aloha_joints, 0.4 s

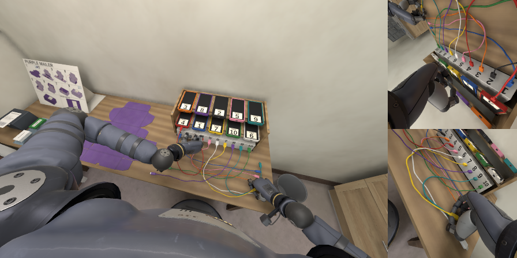R joints -26 58 -27 122 15 -28 23, 303 -233 -1, 6 4 -100, 83 55 7, 2, tips 18 34 106, 19 56 108, 7 44 67, -9 40 59, -21 40 53. L joints 60 47 -112 133 -22 -62 -9, 440 97 163, 95 13 -27, -1 91 42, 6, tips 17 -32 106, 18 -62 108, 6 -44 75, -10 -40 66, -21 -39 59. Torso joints 790. Base. Head 14 55. Camera 120 17 690, 56 14 -82, 24 -97 0
[1.054, 0.828, -1.949, 2.314, -0.383, -1.078, -0.151, 0.06, 0.017, -0.032, 0.106, 0.018, -0.062, 0.108, 0.006, -0.044, 0.075, -0.010, -0.040, 0.066, -0.021, -0.039, 0.059, -0.454, 1.018, -0.473, 2.126, 0.268, -0.492, 0.402, 0.02, 0.018, 0.034, 0.106, 0.019, 0.056, 0.108, 0.007, 0.044, 0.067, -0.009, 0.040, 0.059, -0.021, 0.040, 0.053, 0.790, 0.000, 0.000, 0.000, 0.241, 0.960]

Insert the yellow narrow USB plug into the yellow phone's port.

[1.054, 0.828, -1.949, 2.314, -0.383, -1.078, -0.151, 0.07, 0.017, -0.032, 0.107, 0.018, -0.062, 0.108, 0.006, -0.044, 0.075, -0.010, -0.040, 0.066, -0.021, -0.039, 0.059, -0.482, 1.041, -0.443, 2.173, 0.265, -0.514, 0.422, 0.00, 0.018, 0.038, 0.104, 0.020, 0.052, 0.106, 0.007, 0.045, 0.064, -0.010, 0.041, 0.057, -0.021, 0.040, 0.052, 0.790, 0.000, 0.000, 0.000, 0.243, 0.959]
